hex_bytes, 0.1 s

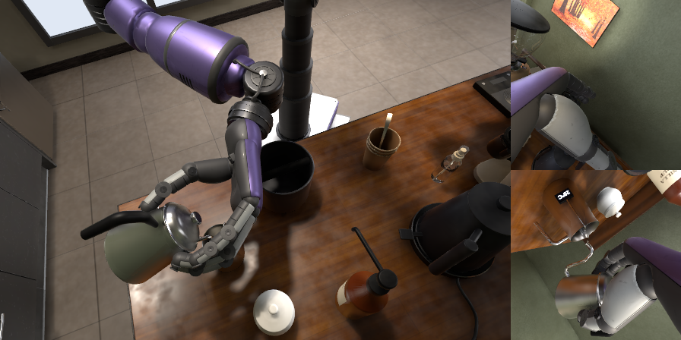R -195 480 175, -82 -9 -56, 49 40 -77, 89, tips 28 28 218, 37 144 219, 8 143 220, -22 137 213, -48 150 191. L 417 205 286, -47 37 -80, -88 -13 46, 168, tips 26 19 216, 37 -182 218, 7 -183 219, -22 -184 213, -49 -181 180. Camera 721, -7 85 52, 100 8 0

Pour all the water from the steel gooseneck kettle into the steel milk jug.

7FC7F97FC8017FB7F28F3800800800800800800800800800800800800800800800800800800800800800000800800800800800800800800800800800800800800800
